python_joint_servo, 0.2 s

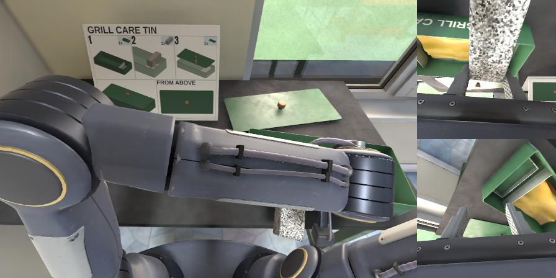R joints 40 10 -22 61 14 95 -95, 314 -580 1024, 28 20 -94, -57 82 0, 60. L joints -61 36 24 92 -50 73 89, 268 -192 974, 52 -10 -85, 18 98 0, 49. Torso joints 370. Base. Head 0 52. Camera 47 0 1377, 62 0 -78, 0 -100 0
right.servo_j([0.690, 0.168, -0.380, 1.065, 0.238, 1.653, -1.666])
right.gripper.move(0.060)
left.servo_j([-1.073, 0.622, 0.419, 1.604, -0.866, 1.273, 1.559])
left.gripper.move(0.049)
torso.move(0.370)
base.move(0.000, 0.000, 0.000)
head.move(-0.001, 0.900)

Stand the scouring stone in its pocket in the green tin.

right.servo_j([0.687, 0.166, -0.379, 1.068, 0.235, 1.652, -1.663])
left.servo_j([-1.071, 0.619, 0.420, 1.606, -0.864, 1.273, 1.558])
left.gripper.move(0.039)
base.move(0.000, -0.055, 0.000)
